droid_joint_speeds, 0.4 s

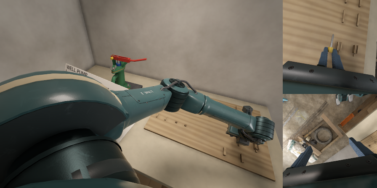R joints -4 119 19 109 122 -93 26, 357 -382 429, 0 0 -100, 0 100 0, 110. L joints 69 12 -93 61 -136 70 88, 626 111 78, 45 23 -86, 45 -89 0, 14. Torso joints 479. Base. Head 54 40. Camera 79 69 617, 45 62 -64, 81 -58 0

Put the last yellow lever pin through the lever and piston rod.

[0.00, 0.00, 0.00, 0.00, 0.00, 0.00, 0.00, 0.00, 0.09, 0.92, -0.02, 1.06, 0.02, 0.13, 0.09, 1.00, 0.001, 0.000, 0.000, 0.000, 0.00, 0.00]
